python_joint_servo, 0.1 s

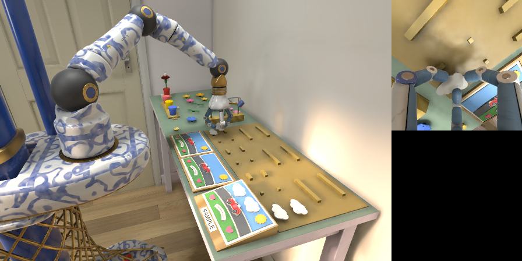R joints -50 58 -41 87 37 53 160, 539 186 29, -2 -11 -99, -95 -32 5, 32, tips 0 -24 132, 21 12 132, -20 12 132. Torso joints 528. Base. Camera 191 -660 470, 25 86 -44, 96 -29 -3
arm.servo_j([-0.880, 1.017, -0.723, 1.522, 0.653, 0.923, 2.791])
arm.gripper.move(0.032)
arm.move_thumb(0.000, -0.024, 0.132)
arm.move_index(0.021, 0.012, 0.132)
arm.move_middle(-0.020, 0.012, 0.132)
torso.move(0.528)
base.move(0.000, 0.000, 0.000)

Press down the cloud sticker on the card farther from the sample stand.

arm.servo_j([-0.948, 0.956, -0.727, 1.664, 0.664, 0.853, 2.761])
arm.move_index(0.020, 0.012, 0.132)
arm.move_middle(-0.021, 0.012, 0.132)
